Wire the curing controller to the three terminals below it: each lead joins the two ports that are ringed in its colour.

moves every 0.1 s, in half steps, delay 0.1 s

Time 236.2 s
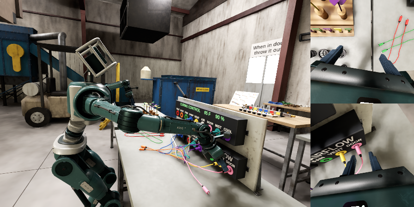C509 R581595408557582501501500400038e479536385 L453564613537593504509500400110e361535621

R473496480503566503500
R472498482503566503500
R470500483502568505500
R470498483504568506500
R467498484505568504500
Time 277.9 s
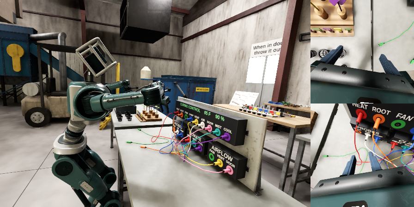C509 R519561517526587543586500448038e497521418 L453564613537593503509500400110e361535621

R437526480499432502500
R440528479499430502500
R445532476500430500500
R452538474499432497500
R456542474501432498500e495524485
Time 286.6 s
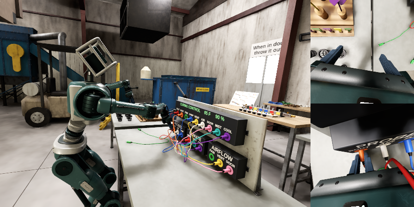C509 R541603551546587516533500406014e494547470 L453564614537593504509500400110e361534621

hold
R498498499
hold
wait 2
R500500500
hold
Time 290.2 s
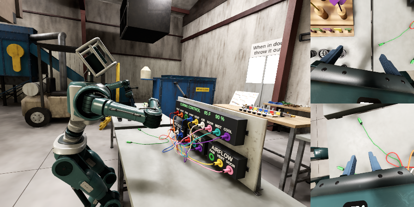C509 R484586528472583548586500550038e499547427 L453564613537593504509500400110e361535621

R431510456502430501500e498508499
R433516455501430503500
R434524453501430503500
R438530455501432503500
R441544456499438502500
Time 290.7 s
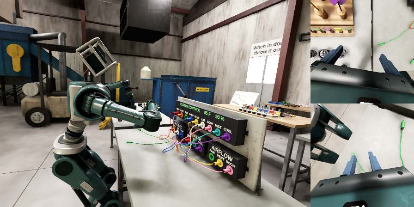C509 R467591516447582523540500592038e499552428 L453564613537593504509500400110e361535621

R447562458499446502500
R461566467500464500500e494526506
R479552480500484500500
R493532491500494500500
R497514497
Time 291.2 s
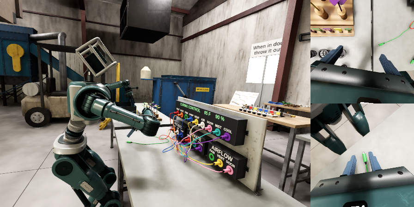C509 R458604508442581507513500599038e497558430 L453564613537593504509500400110e361534621

hold
hold
hold
R505518504500502500500
R509536505500504500500
R507544505500504500500
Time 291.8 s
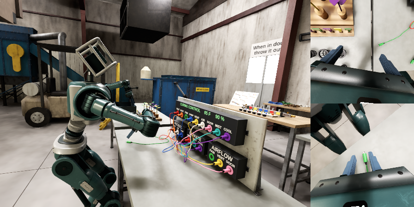C509 R458607509442581508513500599038e496560430 L453564613537593504509500400110e361535621

R505538504
R503534503
R502528501
R500516500
R500506500
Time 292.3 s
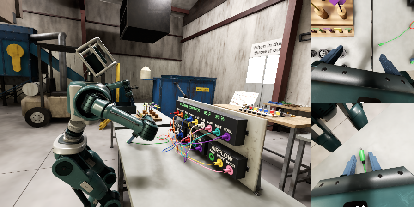C509 R459616509442581508515500599038e495564430 L453564613537593504509500400110e361535621

hold
hold
hold
R500500500500502500463
hold
hold
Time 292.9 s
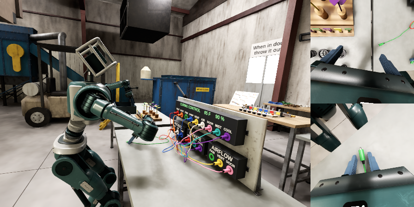C509 R459616509442581509516500599023e495564430 L453564613537593504509500400110e361535621

hold
hold
hold
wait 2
R504480499500506500500
R512456496500516500500
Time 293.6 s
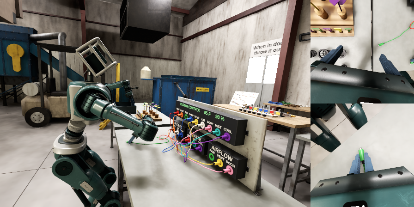C509 R459616509442581509516500599013e495563429 L453564613537593504509500400110e361535621

R527430488502534501500e503462448
R540418478502550501500
R552424465500562500500
R560446457499568502500
R567466454501570503500
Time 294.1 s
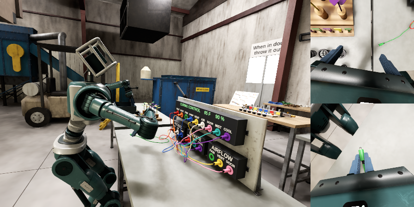C509 R469598504451581532554500584013e493553409 L453564613537593504509500400110e361535621

R569478448502572501500
R570484446500572500500
R571486444500570500500e444464419
R573488443500570500500
R573488439500572500500
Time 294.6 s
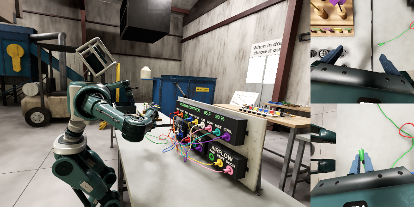C509 R488593491480581555594500534013e479545386 L453564613537593503509500400110e361535621

R572490434500572500500
R570492427500572500500
R568496420500572500500
R567498411500572500500
R563500406502572501500
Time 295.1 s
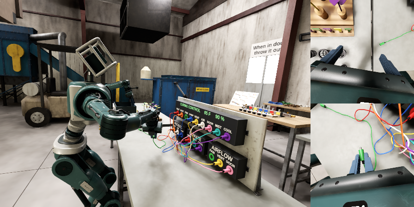C509 R506591472519581556595499469013e463539373 L453564613537593504509500400110e361535621

R563502399502572501500
R562504397499572502500
R564506395499572502500
R571508396500570500500
R581512397500564500500
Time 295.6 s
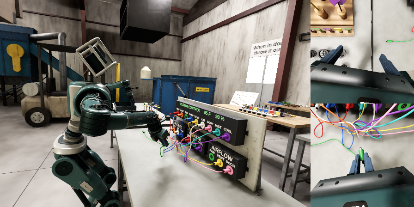C509 R524592446548581533557500418013e453534368 L453564613537593504509500400110e361535621

R598518422500544500500
R611522456500520500500
R622518492500506500500
R622514520e591532555
R615516534
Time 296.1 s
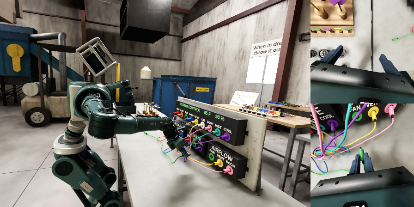C509 R551597433555581519533500406013e467541376 L453564613537593504509500400110e361535621

R604520537
R577526529
R548522521
R521514512
R507504505500500500500
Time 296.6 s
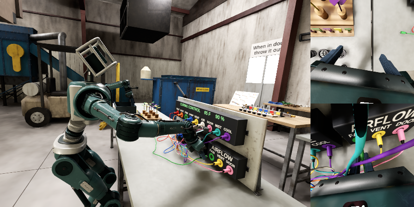C509 R571602439555581519534500406013e480546387 L453564613537593504509500400110e361534621

hold
hold
hold
R509504505
R516506508
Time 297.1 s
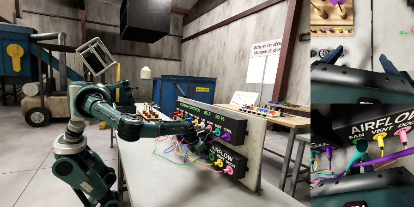C509 R572603440555581519533500406013e480547388 L453564613537593504509500400110e361534621

R518504509
R517502506
R519500507
R521500507
R519500507
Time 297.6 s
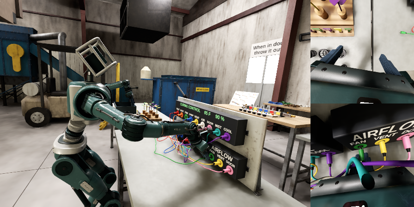C509 R577603442555581519533500406013e484548392 L453564613537593504509500400110e361534621

R519500507
R523502508
R525502509
hold
hold
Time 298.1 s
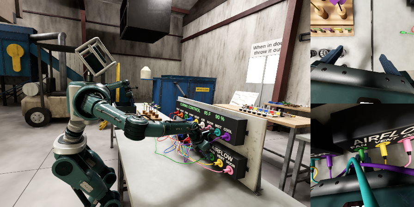C509 R579603442554582519534500406013e485548394 L453564613538593504509500400110e361534621

R517500506
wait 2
R508500503
R498500499
R496500499
hold
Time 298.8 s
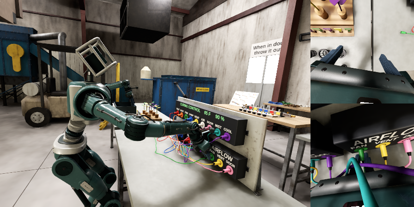C509 R579603442555581519533500406013e485548393 L453564613537593504509500400110e361535621

R497500501
hold
hold
R497500501500500500525
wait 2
R499502497499500502500
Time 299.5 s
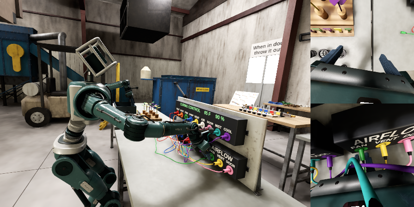C509 R578603442556581519533500406026e484548393 L453564613537593504509500400110e361534621

hold
R500500500
hold
hold
R494492498
R485478495500498500500
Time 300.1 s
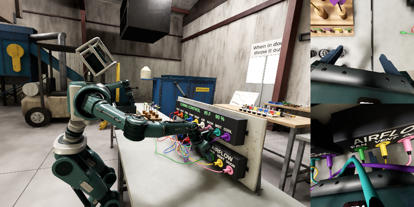C509 R578603442555581519533500406038e484548393 L453564613537593504509500400110e361534621

R462464487500492500500
R431460480499486502500
R404466472499480502500
R390476470499474502500
R383482478499468502500
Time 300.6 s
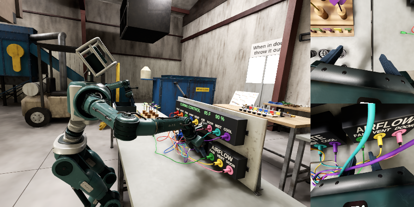C509 R562595437552581525544499410038e470542378 L453564613537593504509500400110e361534621

R377484493499466504500
R380484521499464504500
R392482553499466504500
R404482579499466504500
R414484595499468504500
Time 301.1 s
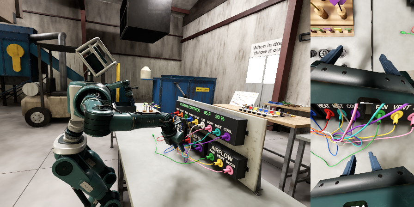C509 R532590442541583538568500427038e456535369 L453564613537593504509500400110e361534621

R423488604499468504500
R434488610499468502500
R445492614499468502500e566518536
R452496617497470501500
R461498618497470501500
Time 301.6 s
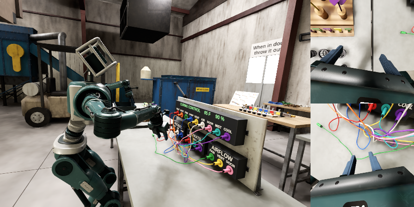C509 R514587469528584547586500449038e470540377 L453564613537593504509500400110e361535621

R462500620499470502500
R464500621499470502500
R464500621497470501500
R466502620497470501500e571514606
R468504620498470499500
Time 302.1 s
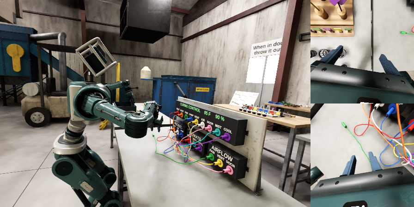C509 R504587501513585550597500474038e490546402 L453564613537593504509500400110e361534621

R476508621498470499500
R485516620498470499500
R497524618500470500500
R506534615500470500500
R513548602498474499500
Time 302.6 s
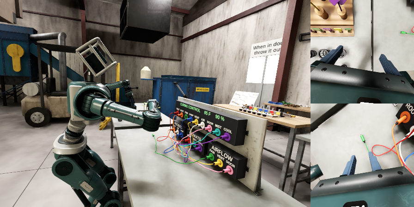C509 R500591532499586550600500502038e499550433 L453564613537593504509500400110e361534621

R516560586498480499500e498520590
R514560562500486500500
R513550536
R507534515
R505516504
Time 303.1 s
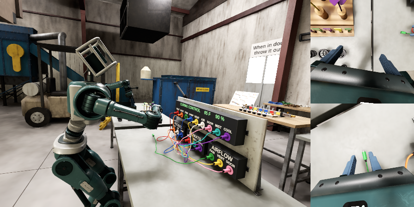C509 R502604549492587549599501516038e498556448 L453564613537593504509500400110e361534621

hold
hold
hold
hold
R501518496500498500500
R502536494
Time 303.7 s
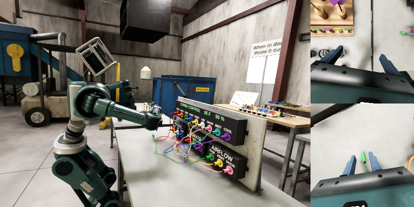C509 R503606550492587549599500515038e498557448 L453564613537593504509500400110e361534621

R504544495500498500500
R503538499
R500534500
R500528500
R500516500
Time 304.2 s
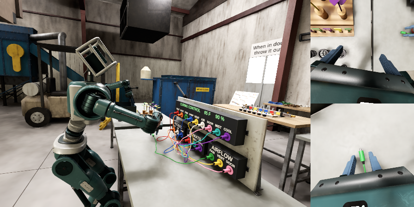C509 R503616549491587549599500517038e496561448 L453564613537593504509500400110e361534621

hold
hold
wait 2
R500500500500500500462
hold
hold
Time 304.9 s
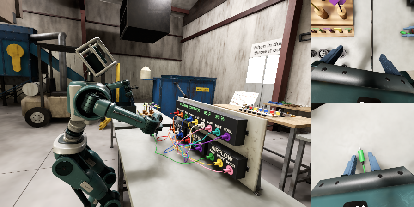C509 R503617549492587549599500517026e496562448 L453564613537593504509500400110e361534621

hold
hold
hold
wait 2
R501480498500504500500
R501456496500510500500
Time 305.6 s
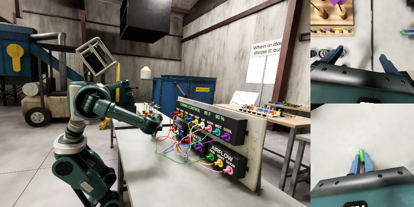C509 R503617549492587549599500516014e496561448 L453564613537593504509500400110e361534621

R503428491502520501500e516462480
R507410481502528501500
R513398464500542500500
R519396447500552500500
R525404430500562500500
